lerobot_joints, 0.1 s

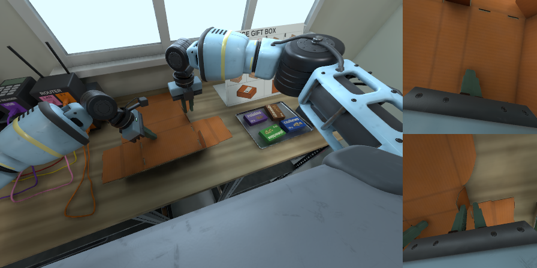R joints 122 17 -100 69 97 -85 48, 601 -101 67, 0 -2 -100, 7 -100 2, 16. L joints 99 31 -78 91 88 -71 -32, 542 63 18, 2 -44 -90, -100 -3 0, 0. Torso joints 402. Base. Head -18 53. Camera 184 -23 448, 57 -19 -80, -31 -95 0
{"right_j1.pos": 121.9, "right_j2.pos": 16.5, "right_j3.pos": -100.2, "right_j4.pos": 69.3, "right_j5.pos": 96.8, "right_j6.pos": -84.7, "right_j7.pos": 48.3, "right_grip.pos": 14, "left_j1.pos": 99.3, "left_j2.pos": 30.9, "left_j3.pos": -77.9, "left_j4.pos": 90.8, "left_j5.pos": 88.2, "left_j6.pos": -70.6, "left_j7.pos": -32.4, "left_grip.pos": 0, "t1.pos": 401.8, "forward.pos": 0.0, "left.pos": 0.0, "turn_left.pos": 0.0, "pan.pos": -18.0, "tilt.pos": 53.0}

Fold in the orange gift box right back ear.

{"right_j1.pos": 120.4, "right_j2.pos": 13.6, "right_j3.pos": -100.0, "right_j4.pos": 67.3, "right_j5.pos": 96.0, "right_j6.pos": -83.9, "right_j7.pos": 49.3, "right_grip.pos": 14, "left_j1.pos": 98.7, "left_j2.pos": 30.5, "left_j3.pos": -78.4, "left_j4.pos": 90.3, "left_j5.pos": 87.9, "left_j6.pos": -70.3, "left_j7.pos": -32.6, "left_grip.pos": 0, "t1.pos": 401.5, "forward.pos": 0.0, "left.pos": -0.1, "turn_left.pos": 0.0, "pan.pos": -17.9, "tilt.pos": 53.0}
